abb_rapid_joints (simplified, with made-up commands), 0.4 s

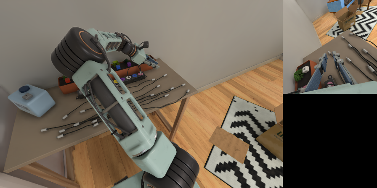R joints -28 50 -56 85 -13 52 -76, 572 -276 913, -5 -77 -64, -96 22 -19, 24. Torso joints 210. Base. Camera -7 100 1348, 63 -30 -71, -43 -90 0
MoveAbsJ [-27.9,50.1,-55.6,85.3,-13.4,52.4,-76.5], v10, fine, tool0;
g_MoveTo 24.0;
Set_torso [209.9];
Set_base [0.0,0.0,0.0];

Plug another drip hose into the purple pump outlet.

MoveAbsJ [-33.4,60.3,-55.8,86.9,-15.7,49.9,-73.0], v200, fine, tool0;
Set_base [0.1,0.0,0.0];
